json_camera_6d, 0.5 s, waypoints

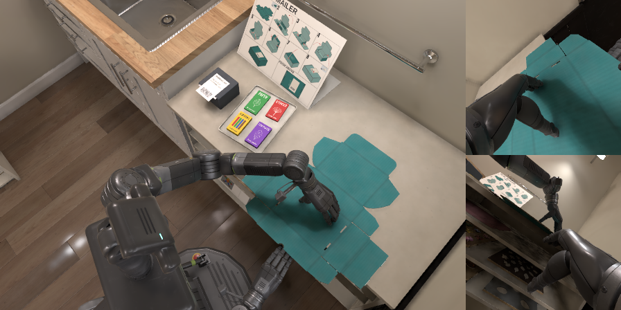R 146 359 1226, 50 -29 82, 31 -82 -48, 96, tips 15 -13 123, 21 101 126, 4 105 126, -12 107 122, -28 103 103. L 279 188 1210, 10 46 88, -75 -54 37, 96, tips 15 12 123, 21 -106 124, 4 -107 125, -13 -107 122, -28 -104 102. Base. Camera 1979, -9 -45 -89
{"right": {"position": [0.146, 0.359, 1.226], "rotation": [-0.808, -0.492, 0.324, 0.310, -0.822, -0.478], "gripper": 0.096, "thumb": [0.015, -0.013, 0.123], "index": [0.021, 0.101, 0.126], "middle": [0.004, 0.105, 0.126], "ring": [-0.012, 0.107, 0.122], "little": [-0.028, 0.103, 0.103]}, "left": {"position": [0.279, 0.188, 1.210], "rotation": [-0.650, 0.701, -0.292, -0.753, -0.542, 0.373], "gripper": 0.096, "thumb": [0.015, 0.012, 0.123], "index": [0.021, -0.106, 0.124], "middle": [0.004, -0.107, 0.125], "ring": [-0.013, -0.107, 0.122], "little": [-0.028, -0.104, 0.102]}, "base": [0.000, 0.000, 0.000]}

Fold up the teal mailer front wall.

{"right": {"position": [0.146, 0.349, 1.210], "rotation": [-0.807, -0.494, 0.324, 0.311, -0.821, -0.478], "gripper": 0.095, "thumb": [0.015, -0.012, 0.123], "index": [0.021, 0.105, 0.124], "middle": [0.004, 0.106, 0.125], "ring": [-0.012, 0.107, 0.122], "little": [-0.028, 0.104, 0.102]}, "left": {"position": [0.280, 0.190, 1.214], "rotation": [-0.649, 0.701, -0.295, -0.755, -0.543, 0.368], "gripper": 0.096, "thumb": [0.015, 0.012, 0.123], "index": [0.021, -0.106, 0.124], "middle": [0.004, -0.106, 0.126], "ring": [-0.012, -0.106, 0.122], "little": [-0.028, -0.104, 0.102]}, "base": [0.000, 0.000, 0.000]}
